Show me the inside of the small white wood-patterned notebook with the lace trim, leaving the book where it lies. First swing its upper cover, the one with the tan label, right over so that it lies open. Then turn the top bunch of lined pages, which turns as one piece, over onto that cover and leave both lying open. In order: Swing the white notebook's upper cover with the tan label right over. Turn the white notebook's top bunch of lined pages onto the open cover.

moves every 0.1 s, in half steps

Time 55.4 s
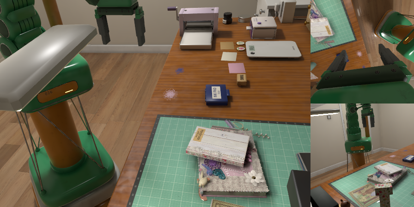C535 R472573426500600500405500532094e426464455

R500500500500500500495
R507504496497494500500
R516510487494482497487
R531522478487466496500
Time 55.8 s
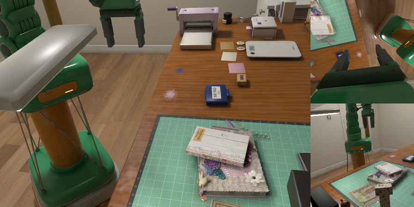C535 R474575424501600497402502522077e427465454

R547534468480452494483
R559548460473436495500
R571562453466422500478
R576574451459414504500
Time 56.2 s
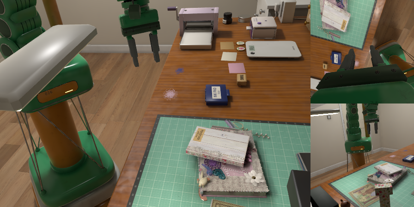C535 R488587415509597478405502470041e438472453

R577582450455410508478
R573588454450410515500
R568592453446412519500
R551580464454428519500e584596558
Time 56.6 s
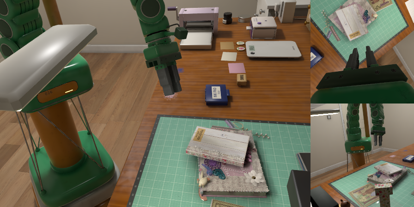C535 R504606404519586453444471423024e458490461

R531562478467448518500
R519548485474462514500
R517546483476466512500
R514548483477468514500
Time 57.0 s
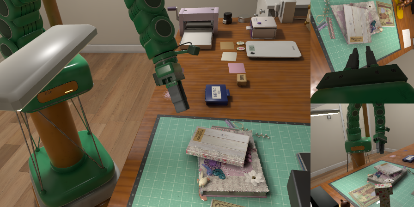C535 R509617400526579444472450418024e470508472

R513552482479472512500
R507548485484482510500
R503536492493492504500
R500520494
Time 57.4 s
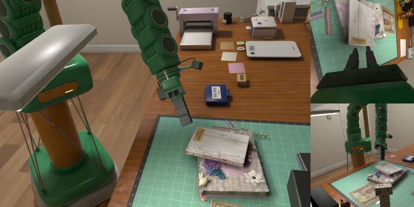C535 R511625397528575440485441420024e474524479

R500508497
hold
hold
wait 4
R496512499501500501500
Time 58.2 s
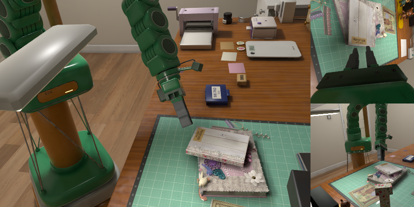C535 R511626397528575440484441420024e474526480

R493524496
R496526496
R503522497
R509514497
